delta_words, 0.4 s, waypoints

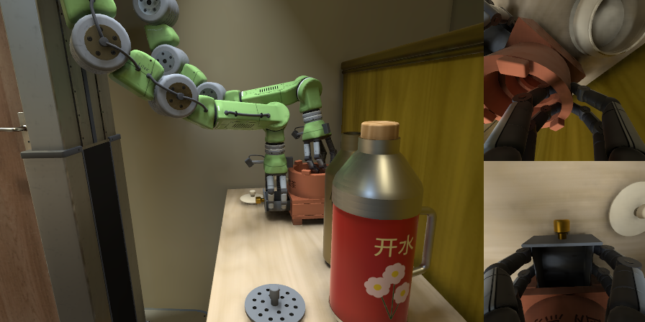R 91 335 842, 0 100 1, 1 -1 100, 79, tips 19 -49 147, 18 45 147, -18 45 147, -18 -49 147. L 248 250 881, 18 96 -21, 75 0 66, 8, tips 19 13 145, 18 -11 146, -18 -10 146, -18 14 146. Base. Camera 389, -1 24 97, 100 4 0

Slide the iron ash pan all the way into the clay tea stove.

R left 9 up 2 tipright 2 open 10t500495500i500508500m500508500r500494500 L left 1 up 1 tipaway 0 close 8t500469482i500541470m500541470r500457470 B500500500
